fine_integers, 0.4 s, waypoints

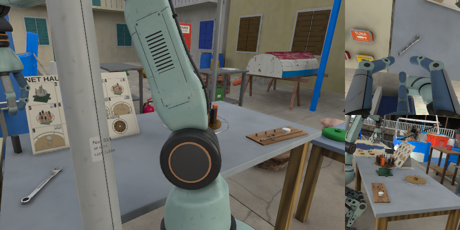R 322 310 234, -2 -2 -100, -34 -94 3, 39, tips 0 -28 146, 24 14 146, -24 14 146. Base. Camera -358 275 403, 78 -54 -31, -56 -83 2
32240,31002,23394,30696,-5322,-193,3916,0,-2803,14636,2373,1355,14627,-2370,1373,14627,0,0,0

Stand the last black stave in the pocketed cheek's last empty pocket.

46181,32423,17806,31183,2105,-168,3994,0,-2825,14632,2436,1365,14586,-2417,1386,14624,3,-2,0
